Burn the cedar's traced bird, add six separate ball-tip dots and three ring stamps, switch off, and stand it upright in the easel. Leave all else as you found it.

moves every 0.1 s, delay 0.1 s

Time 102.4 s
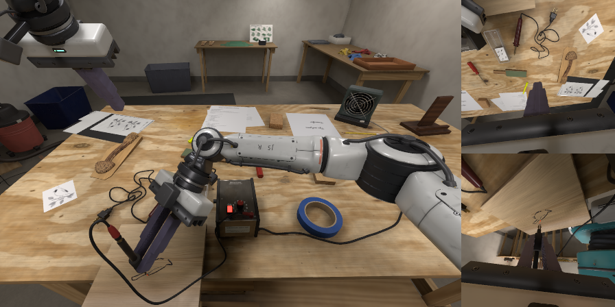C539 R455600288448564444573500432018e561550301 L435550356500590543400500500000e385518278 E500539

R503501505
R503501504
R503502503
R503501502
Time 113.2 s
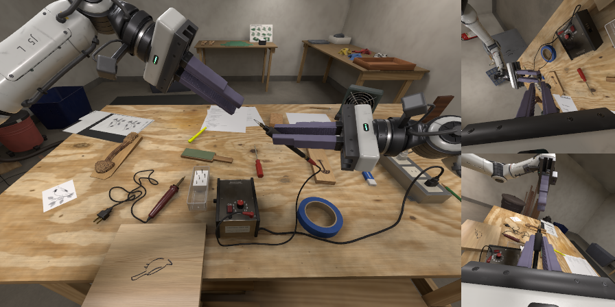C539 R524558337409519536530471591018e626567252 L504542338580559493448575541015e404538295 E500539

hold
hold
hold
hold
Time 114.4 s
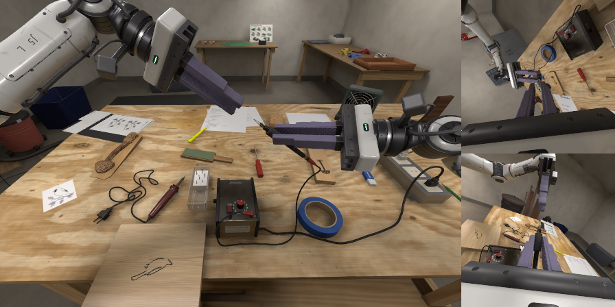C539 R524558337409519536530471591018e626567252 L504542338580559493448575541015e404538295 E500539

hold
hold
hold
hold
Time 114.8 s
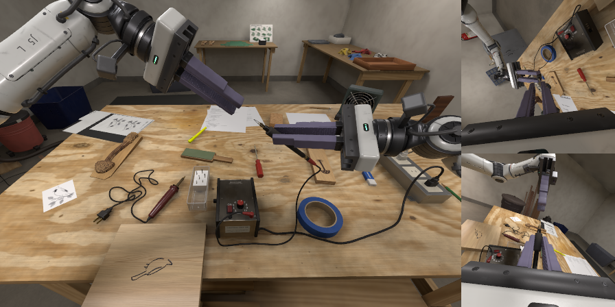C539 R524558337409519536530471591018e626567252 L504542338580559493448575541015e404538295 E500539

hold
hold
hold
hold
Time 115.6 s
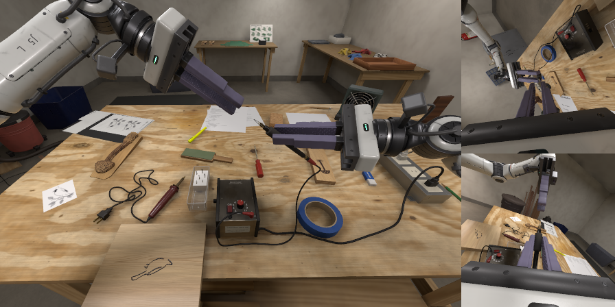C539 R524558337409519536530471591018e626567252 L504542338580559493448575541015e404538295 E500539

hold
hold
hold
hold
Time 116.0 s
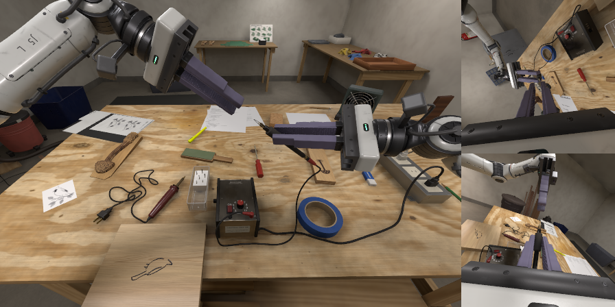C539 R524558337409519536530471591018e626567252 L504542338580559493448575541015e404538295 E500539

hold
hold
hold
hold
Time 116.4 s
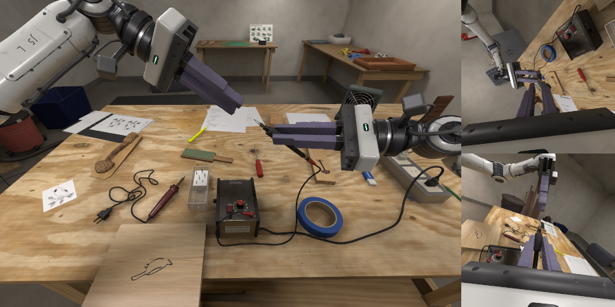C539 R524558337409519536530471591018e626567252 L504542338580559493448575541015e404538295 E500539

hold
hold
hold
hold
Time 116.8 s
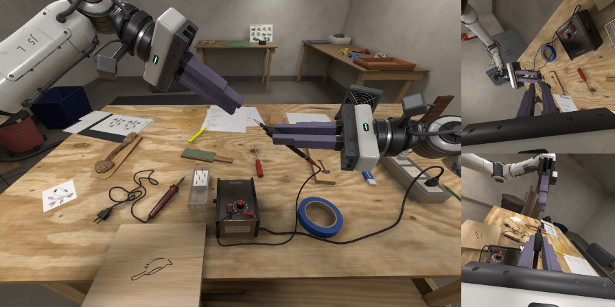C539 R524558337409519536530471591018e626567252 L504542338580559493448575541015e404538295 E500539

hold
hold
hold
hold
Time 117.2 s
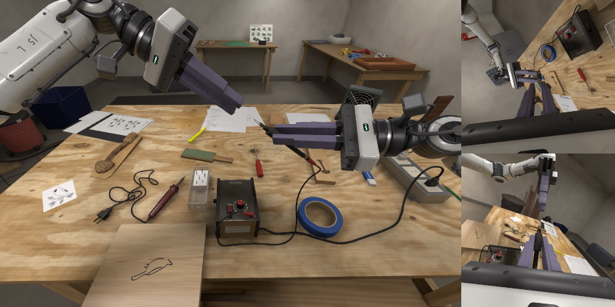C539 R524558337409519536530471591018e626567252 L504542338580559493448575541015e404538295 E500539

hold
hold
hold
hold
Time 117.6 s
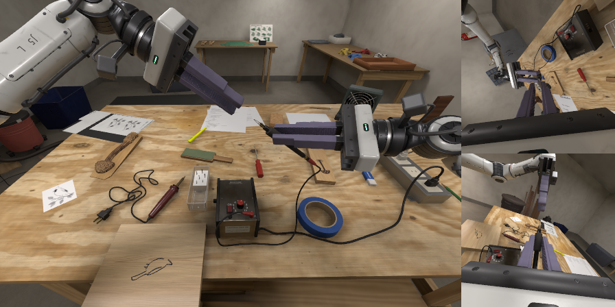C539 R524558337409519536530471591018e626567252 L504542338580559493448575541015e404538295 E500539

hold
hold
hold
hold
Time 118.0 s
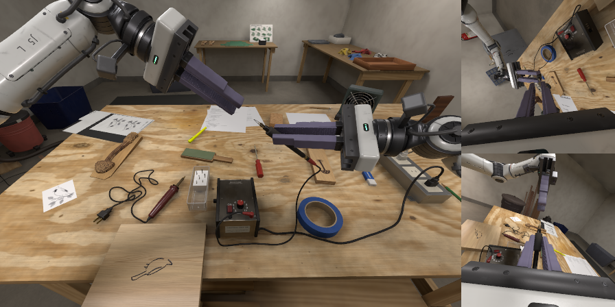C539 R524558337409519536530471591018e626567252 L504542338580559493448575541015e404538295 E500539

hold
hold
hold
hold
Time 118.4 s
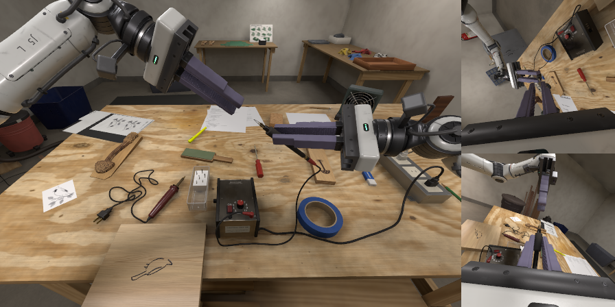C539 R524558337409519536530471591018e626567252 L504542338580559493448575541015e404538295 E500539

hold
hold
hold
hold
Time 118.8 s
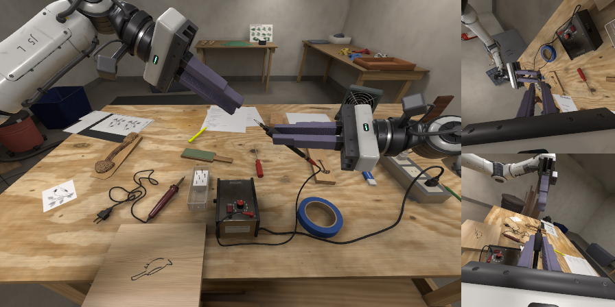C539 R524558337409519536530471591018e626567252 L504542338580559493448575541015e404538295 E500539

hold
hold
hold
hold
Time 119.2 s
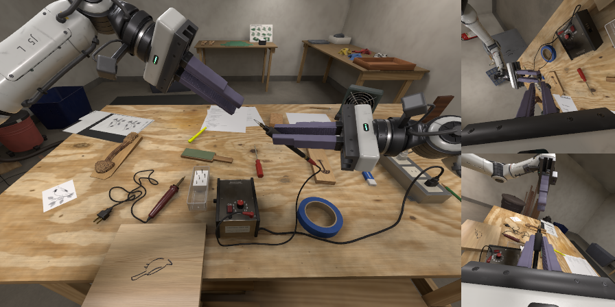C539 R524558337409519536530471591018e626567252 L504542338580559493448575541015e404538295 E500539

hold
hold
hold
hold
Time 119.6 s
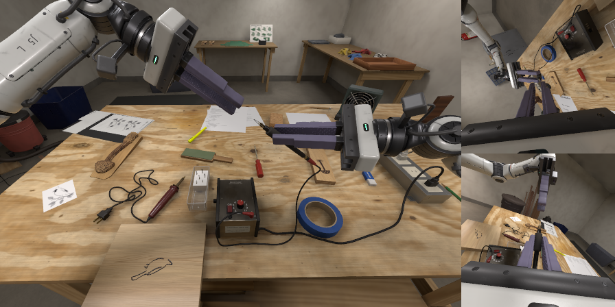C539 R524558337409519536530471591018e626567252 L504542338580559493448575541015e404538295 E500539

hold
hold
hold
hold
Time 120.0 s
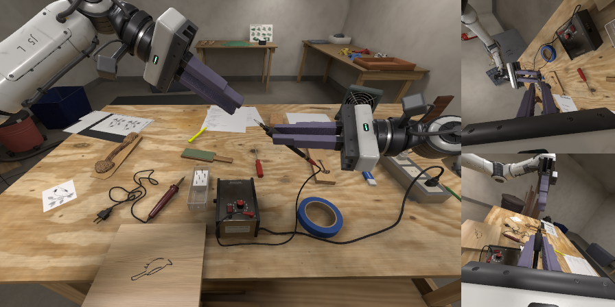C539 R524558337409519536530471591018e626567252 L504542338580559493448575541015e404538295 E500539

hold
hold
hold
hold
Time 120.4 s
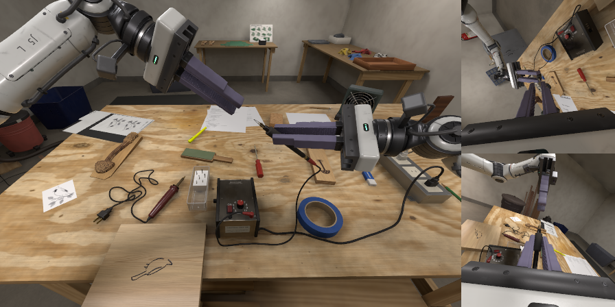C539 R524558337409519536530471591018e626567252 L504542338580559493448575541015e404538295 E500539

hold
hold
hold
hold
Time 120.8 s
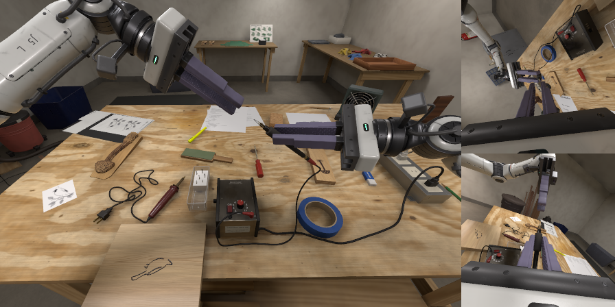C539 R524558337409519536530471591018e626567252 L504542338580559493448575541015e404538295 E500539

hold
hold
hold
hold
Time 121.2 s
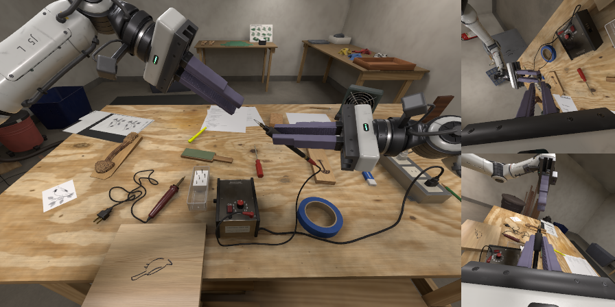C539 R524558337409519536530471591018e626567252 L504542338580559493448575541015e404538295 E500539

hold
hold
hold
hold
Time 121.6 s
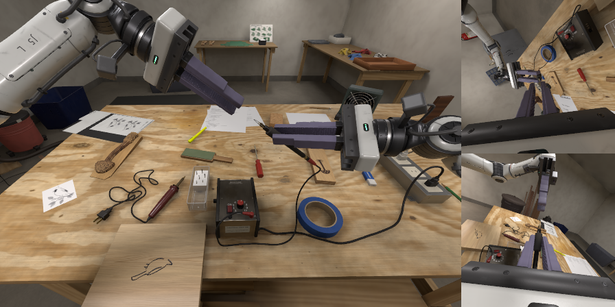C539 R524558337409519536530471591018e626567252 L504542338580559493448575541015e404538295 E500539

hold
hold
hold
hold
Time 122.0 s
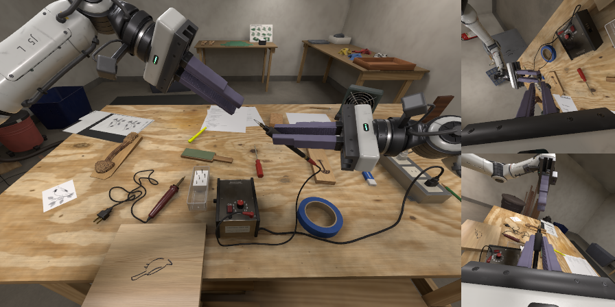C539 R524558337409519536530471591018e626567252 L504542338580559493448575541015e404538295 E500539

hold
hold
hold
hold
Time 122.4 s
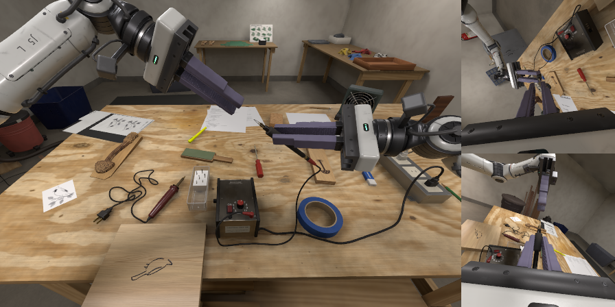C539 R524558337409519536530471591018e626567252 L504542338580559493448575541015e404538295 E500539

hold
hold
hold
hold
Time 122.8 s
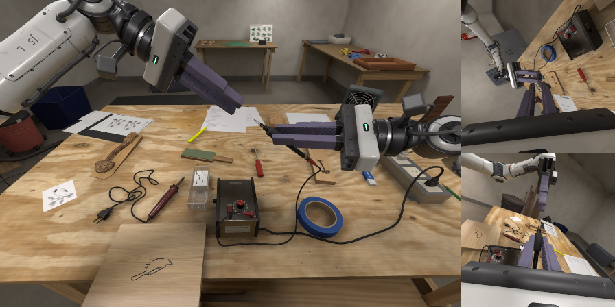C539 R524558337409519536530471591018e626567252 L504542338580559493448575541015e404538295 E500539

hold
hold
hold
hold
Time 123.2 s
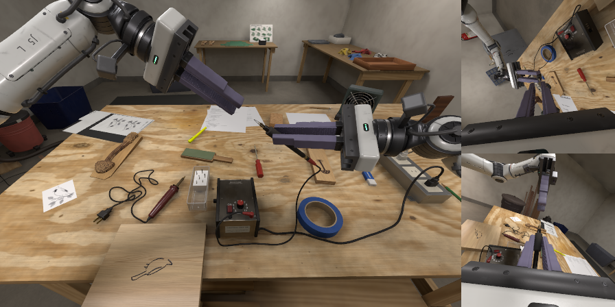C539 R524558337409519536530471591018e626567252 L504542338580559493448575541015e404538295 E500539

hold
hold
hold
hold
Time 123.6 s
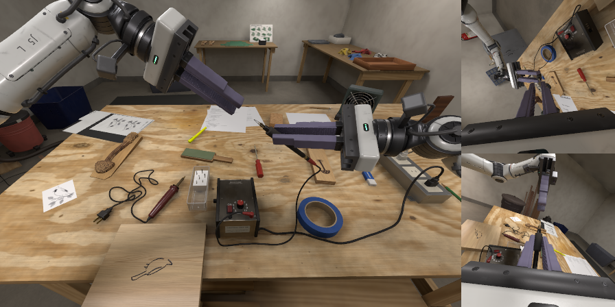C539 R524558337409519536530471591018e626567252 L504542338580559493448575541015e404538295 E500539

hold
hold
hold
hold
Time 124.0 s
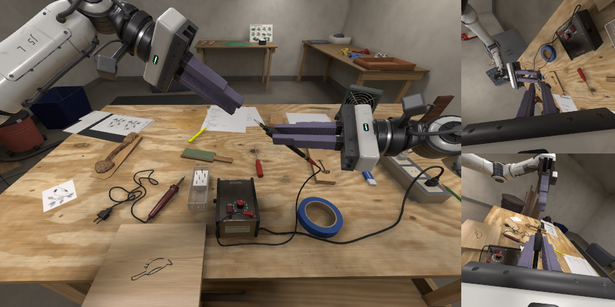C539 R524558337409519536530471591018e626567252 L504542338580559493448575541015e404538295 E500539

hold
hold
hold
hold
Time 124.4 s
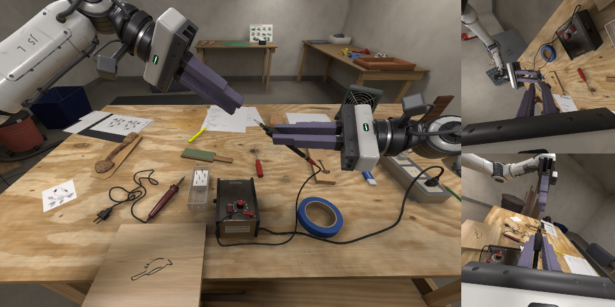C539 R524558337409519536530471591018e626567252 L504542338580559493448575541015e404538295 E500539

hold
hold
hold
hold
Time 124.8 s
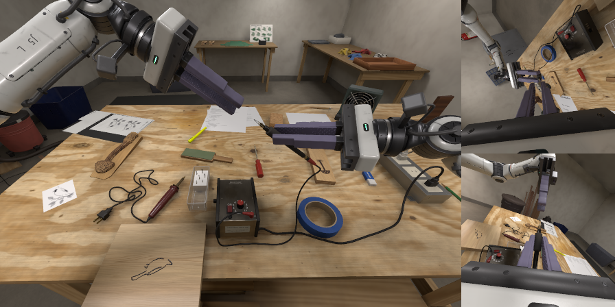C539 R524558337409519536530471591018e626567252 L504542338580559493448575541015e404538295 E500539

hold
hold
hold
hold
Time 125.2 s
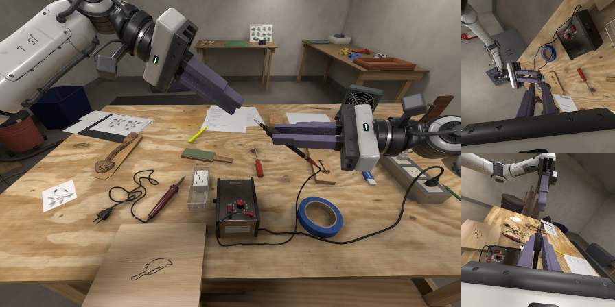C539 R524558337409519536530471591018e626567252 L504542338580559493448575541015e404538295 E500539

hold
hold
hold
hold
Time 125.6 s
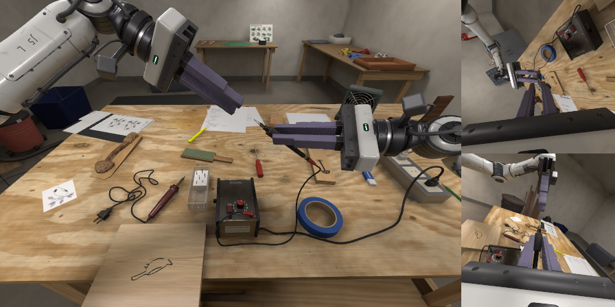C539 R524558337409519536530471591018e626567252 L504542338580559493448575541015e404538295 E500539

hold
hold
hold
hold
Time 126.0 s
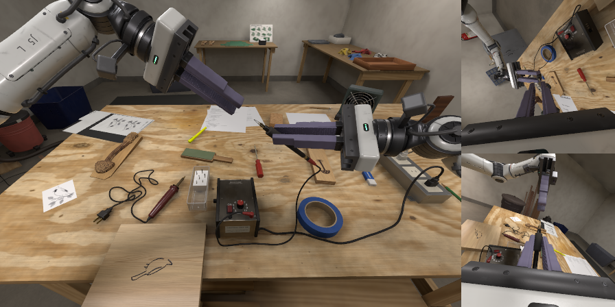C539 R524558337409519536530471591018e626567252 L504542338580559493448575541015e404538295 E500539

hold
hold
hold
hold
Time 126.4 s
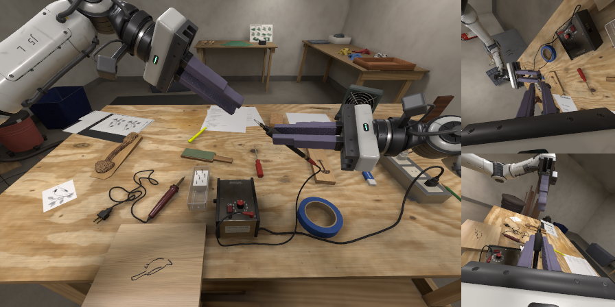C539 R524558337409519536530471591018e626567252 L504542338580559493448575541015e404538295 E500539

hold
hold
hold
hold
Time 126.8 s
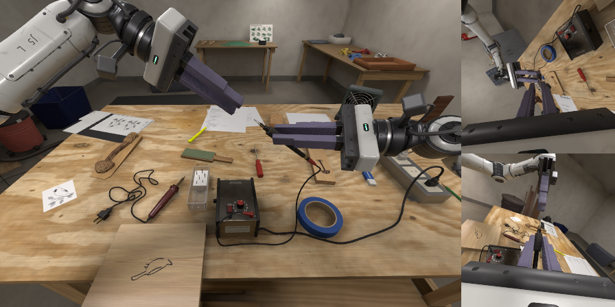C539 R524558337409519536530471591018e626567252 L504542338580559493448575541015e404538295 E500539

hold
hold
hold
hold
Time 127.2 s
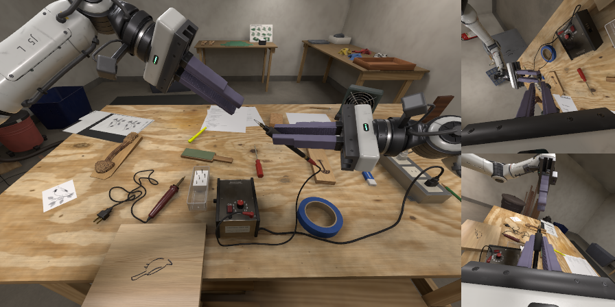C539 R524558337409519536530471591018e626567252 L504542338580559493448575541015e404538295 E500539

hold
hold
hold
hold
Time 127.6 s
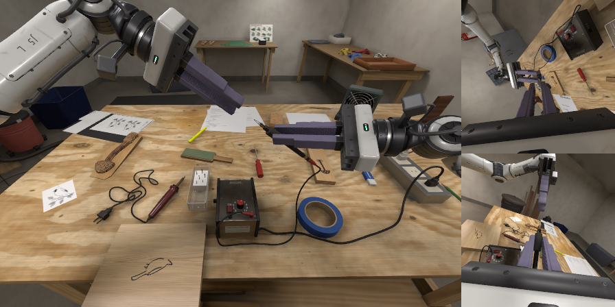C539 R524558337409519536530471591018e626567252 L504542338580559493448575541015e404538295 E500539

L507506500
L515512500
L519515499
L518513499
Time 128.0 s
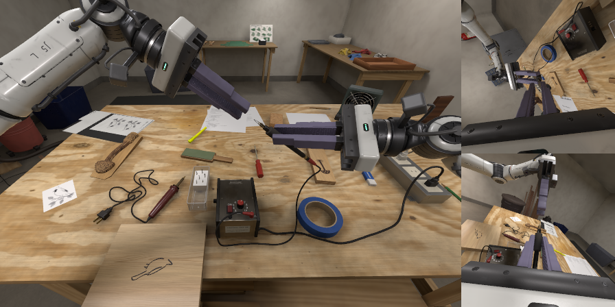C539 R524558337409519536530471591018e626567252 L510547337580559493448575541015e406540296 E500539

R500500500 L515511499
L511508499
L507506499
L504504500
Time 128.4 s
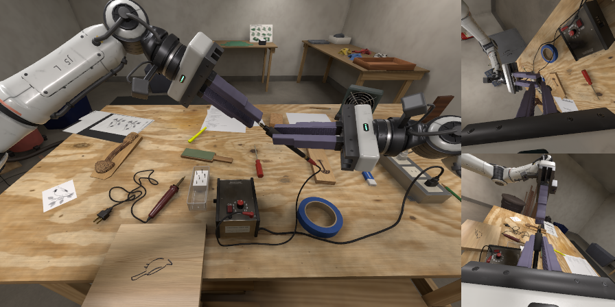C539 R524558337409519536530471591018e626567252 L515551337580559493448575541015e408541297 E500539

L502501500
hold
hold
L500500500
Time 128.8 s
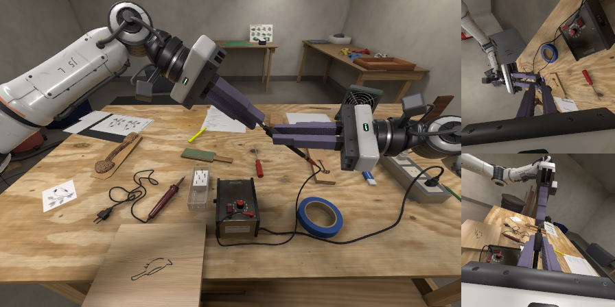C539 R524558337409519536530471591018e626567252 L515551337580559493448575541015e409542298 E500539

L500500500500500500485
hold
hold
hold
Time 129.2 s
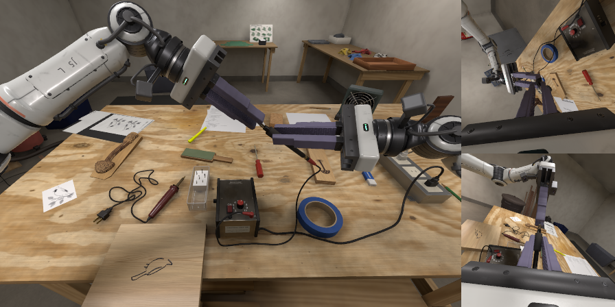C539 R524558337409519536530471591018e626567252 L515551337580559493448575541001e409542297 E500539

hold
hold
hold
hold
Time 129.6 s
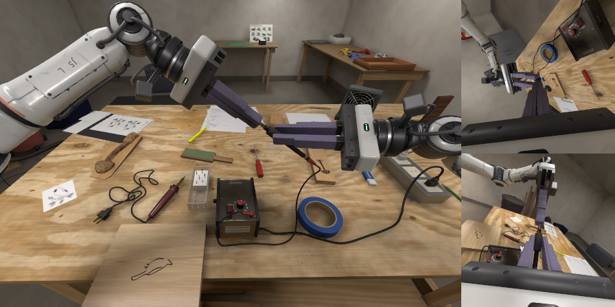C539 R524558337409519536530471591018e626567252 L515551337580560493448575541000e409542297 E500539

L498499500
L495498501
L493496501
L491494502e495496499
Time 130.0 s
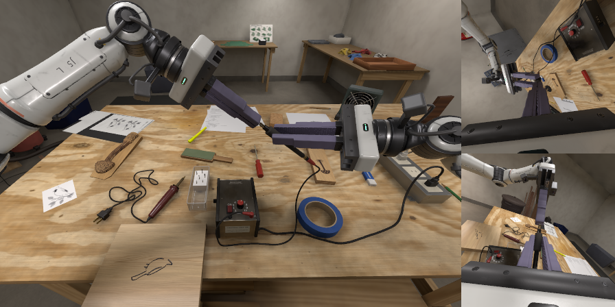C539 R524558336409519536530471591018e626567253 L514551337580559493448575541000e408542297 E500539

L490493502e493494496
L490494501
L490494501
L489495501500499501500
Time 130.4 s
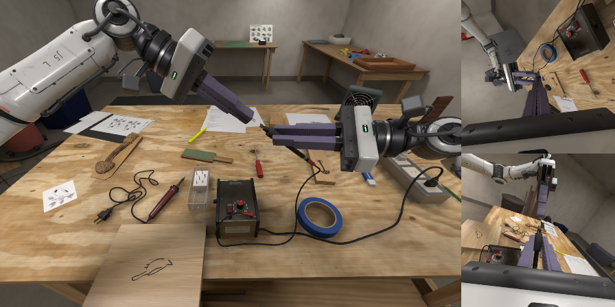C539 R524559337409520536530471591018e626567252 L510548338580559493448575541000e406540296 E500539

L482509501503494507500
L475526502506489514500
L473541502508485518500
L474551502509483521500
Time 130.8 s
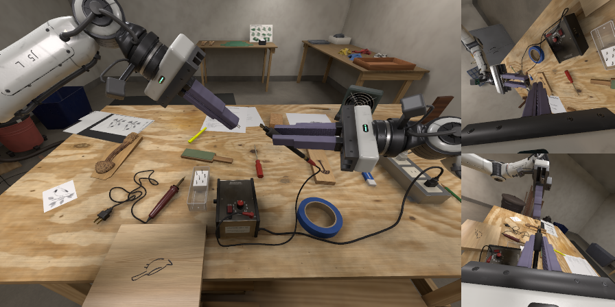C539 R524559337409519536530471591018e626567252 L500558339568572509430561538000e397538292 E500539

L474554502510481523500
L474555502510480523500
L473554502511480522500
L473553502511481521500
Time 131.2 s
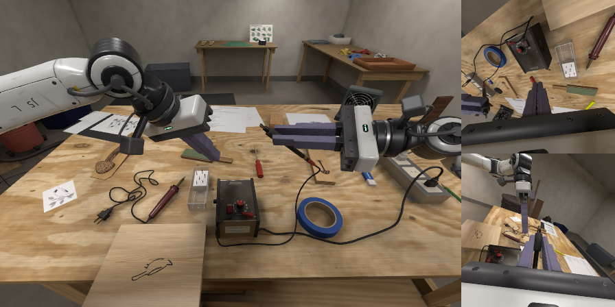C539 R524559337409519536530471591018e626567252 L487585340529586541404524518000e395535290 E500539

L474551501511482520500
L477550501510484517500
L485547501507489511500e518514511
L492544500504494506500
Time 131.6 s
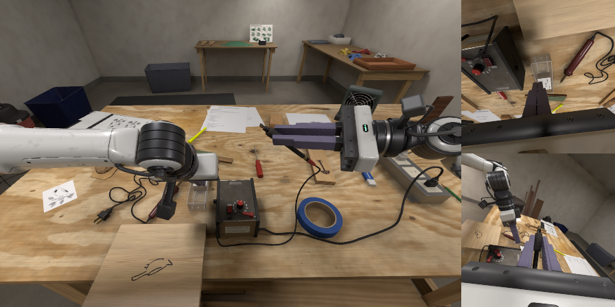C539 R524558337409519536530471591018e626567252 L479604340503584555400503501000e403539295 E500539

L496535500502497503500
L499524500
L500512500
L500504499
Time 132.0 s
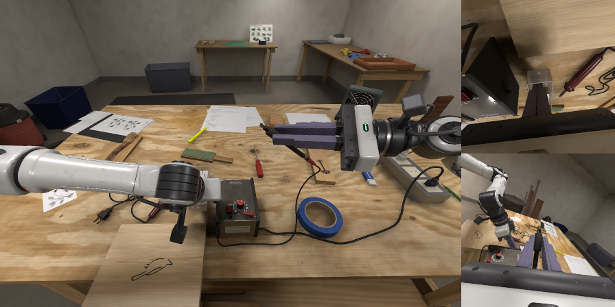C539 R524558337409519536530471591018e626567252 L478616340499583556400500498000e405545296 E500539

hold
L500500500
L500500500500500500510
L500500500500500500508
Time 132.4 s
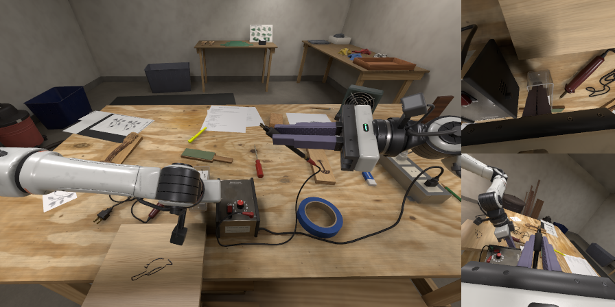C539 R524558337409519536530471591018e626567252 L478616340499583556400500498000e405545296 E500539

hold
hold
hold
hold
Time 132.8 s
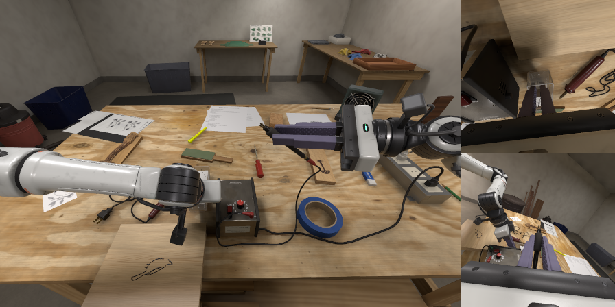C539 R524558337409519536530471591018e626567252 L478616340499583556400500498007e405545296 E500539

L500497501
L500486501499500500500
L499475503497500500500
L498474508492500500500
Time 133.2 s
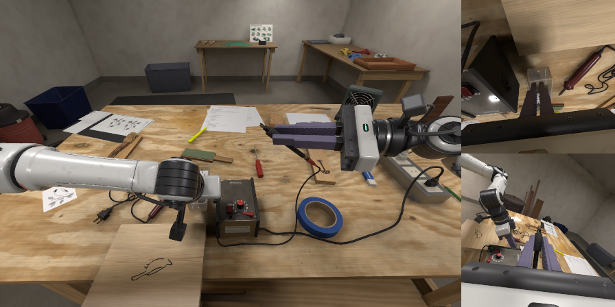C539 R524558337409519536530471591018e626567252 L478610340499584555400500498007e405542296 E500539

L498479513486500500500
L498487516482500499500
L497493518480500499500
L497496517481500499500
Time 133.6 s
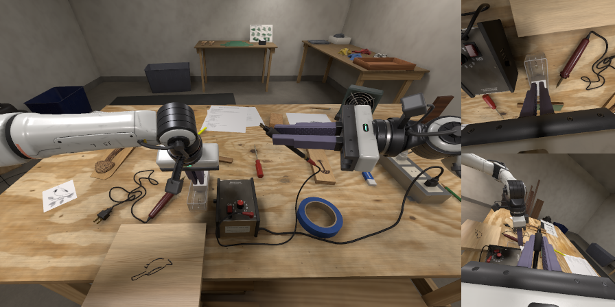C539 R524558337409519536530471591018e626567252 L477603347499595532400500498007e408537297 E500539

L497497515482500499500
L498497514484500500500
L498497513486500500500
L498498510490500500500
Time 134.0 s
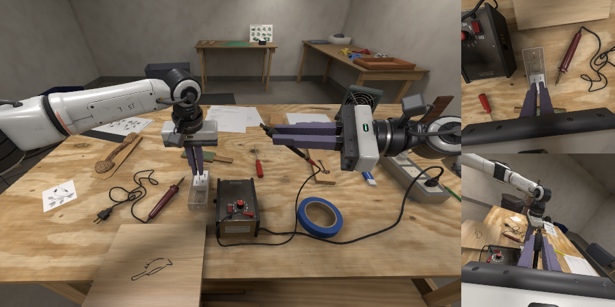C539 R524558337409520536530471591018e626567252 L476602353500600506400500498007e419537301 E500539

L498499507493500500500
L499499504
L499499501499499500500
hold
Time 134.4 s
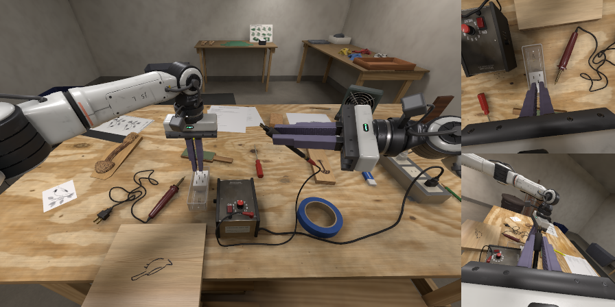C539 R524558337409519536530471591018e626567252 L476601355500600499400500498007e423537302 E500539

hold
L500509502501502500500
L500517502501503500500
L499517501
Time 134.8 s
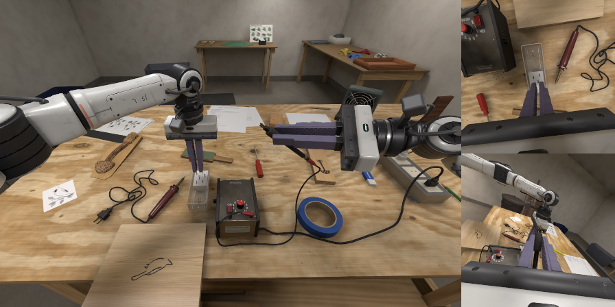C539 R524558337409519536530471591018e626567252 L476605355500600500400500500007e423539302 E500539

L499512500
L500508500
L500507500
L500507500
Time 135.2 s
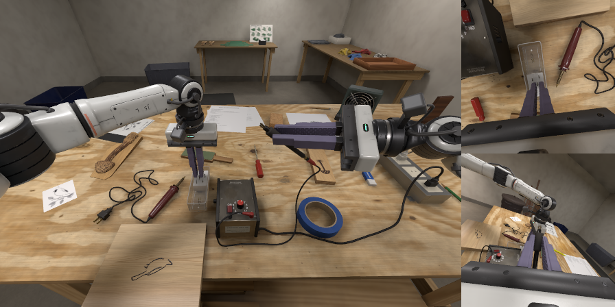C539 R524558337409519536530471591018e626567252 L475609356500600500400500500007e423541302 E500539

L500507500
L500506500
L500504500
hold
